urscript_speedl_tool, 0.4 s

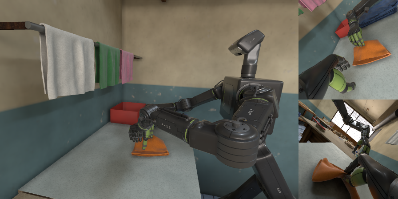R 24 407 838, -1 87 -50, -1 -50 -87, 3, tips 15 35 125, 21 52 126, 6 53 127, -13 48 122, -28 49 109. L -23 356 656, -3 100 8, 40 9 -91, 49, tips 14 -15 125, 21 -79 125, 4 -79 125, -13 -80 121, -28 -82 109. Base. Camera 487, 1 21 98, 100 -4 0

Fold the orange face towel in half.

speedl(in_tool([0.024, 0.024, -0.141, 0.02, -0.17, 0.29]), a=5) # right
rq_move(255) # right
set_thumb([0.000, 0.000, 0.000]) # right
set_index([0.000, 0.000, 0.000]) # right
set_middle([0.000, 0.000, 0.000]) # right
set_ring([0.000, 0.000, 0.000]) # right
set_little([0.000, 0.000, 0.000]) # right
speedl(in_tool([0.000, 0.000, 0.000, 0.00, 0.00, 0.00]), a=5) # left
rq_move(124) # left
set_thumb([0.000, 0.000, 0.000]) # left
set_index([0.000, 0.000, 0.000]) # left
set_middle([0.000, 0.000, 0.000]) # left
set_ring([0.000, 0.000, 0.000]) # left
set_little([0.000, 0.000, 0.000]) # left
set_base([0.000, 0.000, 0.000])
